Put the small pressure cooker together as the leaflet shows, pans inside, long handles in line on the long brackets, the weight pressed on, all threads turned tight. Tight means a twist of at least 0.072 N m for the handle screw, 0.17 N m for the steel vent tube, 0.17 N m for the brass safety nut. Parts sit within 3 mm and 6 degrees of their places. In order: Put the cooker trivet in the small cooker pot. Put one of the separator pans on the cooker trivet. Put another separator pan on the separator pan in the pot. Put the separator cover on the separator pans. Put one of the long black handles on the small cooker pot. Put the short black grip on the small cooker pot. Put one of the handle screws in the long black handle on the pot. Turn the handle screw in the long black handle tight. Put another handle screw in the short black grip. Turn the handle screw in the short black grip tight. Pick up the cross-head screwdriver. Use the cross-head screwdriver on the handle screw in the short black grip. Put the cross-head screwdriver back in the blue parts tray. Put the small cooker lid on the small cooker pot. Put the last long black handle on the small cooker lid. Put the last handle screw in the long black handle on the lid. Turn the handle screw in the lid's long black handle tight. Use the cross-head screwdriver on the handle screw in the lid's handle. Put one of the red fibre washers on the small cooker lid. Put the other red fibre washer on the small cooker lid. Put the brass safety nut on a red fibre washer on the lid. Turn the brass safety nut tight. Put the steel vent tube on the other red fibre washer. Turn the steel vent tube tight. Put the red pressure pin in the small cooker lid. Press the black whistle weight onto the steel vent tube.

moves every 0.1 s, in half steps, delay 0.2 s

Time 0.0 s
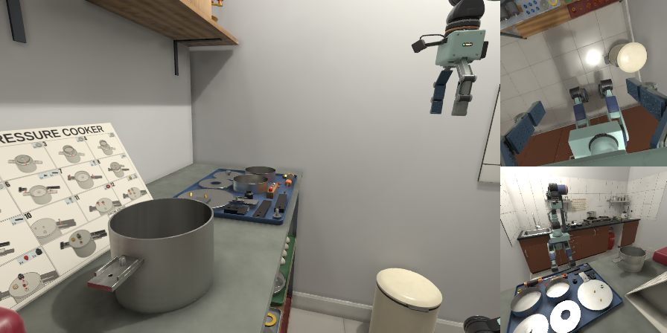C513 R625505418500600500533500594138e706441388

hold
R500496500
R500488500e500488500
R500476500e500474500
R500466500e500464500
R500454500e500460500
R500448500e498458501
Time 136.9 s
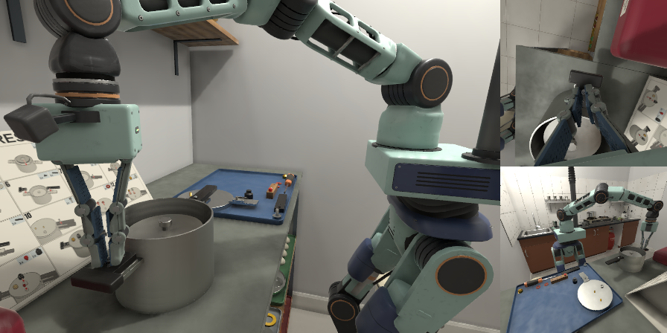C513 R456547330500600500400500501008e518455387

R502500499500618500500
R502500499500618500500
R502500499500618500500
R500500500500620500500
R499500498500620500500e508494487
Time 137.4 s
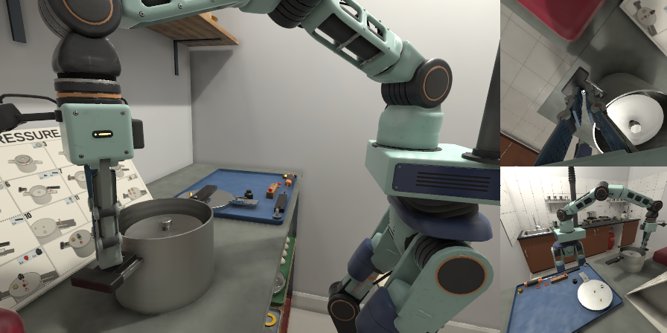C513 R456547330500600500457500590008e521451382

R500498500500616500500
R502500499500616500500
R501500497500618500500
R499500498500618500500
R499500498500620500500
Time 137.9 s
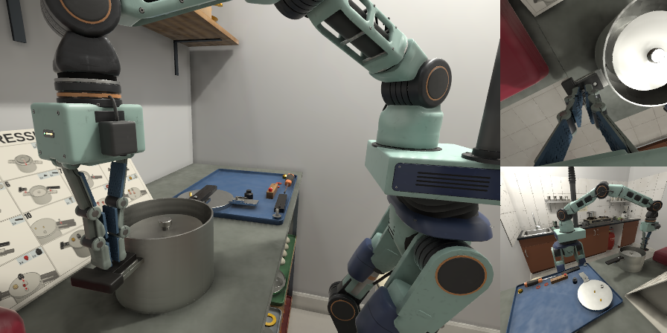C513 R456547330500600500572500570008e524450378

R500500500500616500500
R500500500500616500500
R500500500500618500500
R499500498500612500500
R500500500500568500500
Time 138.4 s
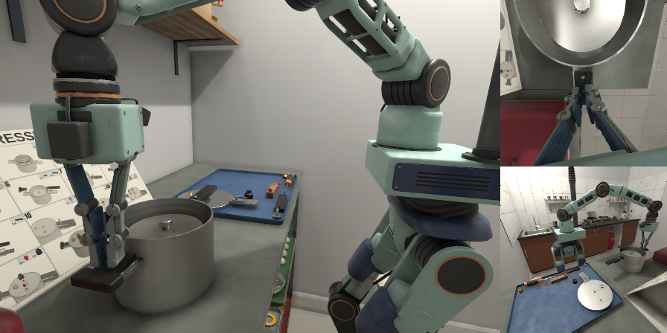C513 R456547330500600500597500475008e528449372

R502500499
hold
hold
R502500499500500500508
hold
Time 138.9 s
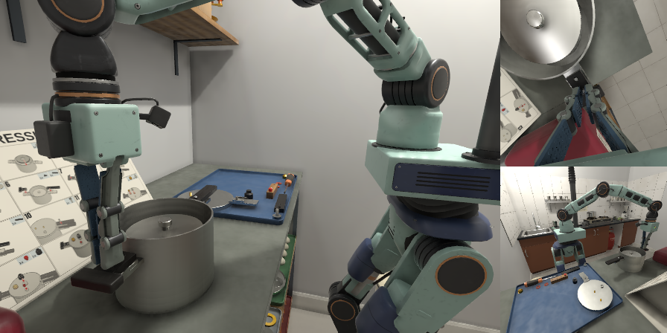C513 R456547330500600500585500448008e529449370

R500500500
hold
R498500501500474500500
R498500501500426500500e488502518
R498500501500394500500
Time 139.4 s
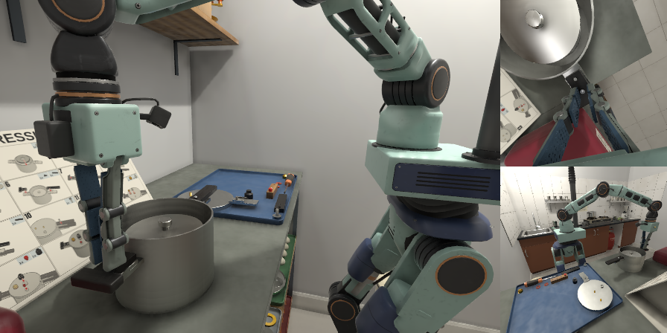C513 R456547330500600500589500455016e528449370

R498500501500384500500
R500500500500382500500
R500500500500382500500
R499500503500380500500
R500500500500380500500
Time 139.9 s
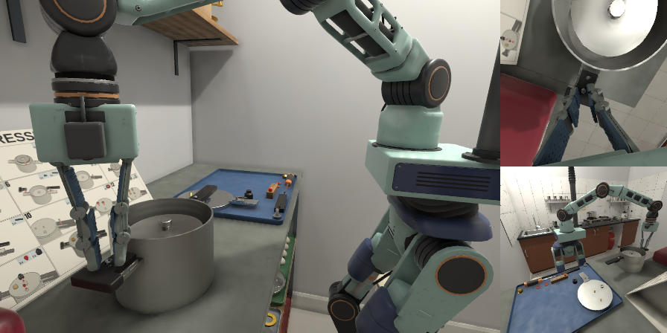C513 R456547330500600500583500556016e525450376

R500500500500382500500e485508525
R500500500500382500500
R501502502500382500500
R500502500500382500500
R500500500500382500500
